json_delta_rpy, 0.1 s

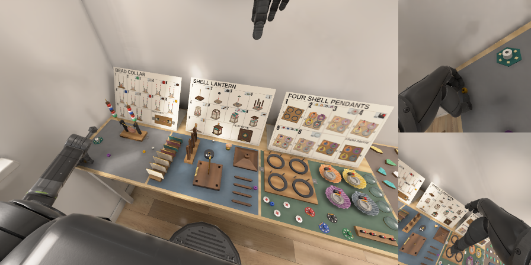R 436 -1 579, 0 0 -100, 100 0 0, 96, tips 15 -12 123, 21 106 124, 4 106 125, -13 107 122, -28 104 102. L 274 669 -5, 0 0 -100, 13 -99 0, 11, tips 17 -28 106, 18 -65 107, 6 -44 74, -10 -40 66, -22 -39 60. Base. Head 15 49. Camera 69 22 656, 63 17 -76, 25 -97 0

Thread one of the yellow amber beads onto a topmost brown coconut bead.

{"left": {"grip": 0.05, "thumb": {"thumb_x": 0.0, "thumb_y": -1.0, "thumb_z": 0.0}, "index": {"index_x": 0.0, "index_y": 1.0, "index_z": 0.0}}}
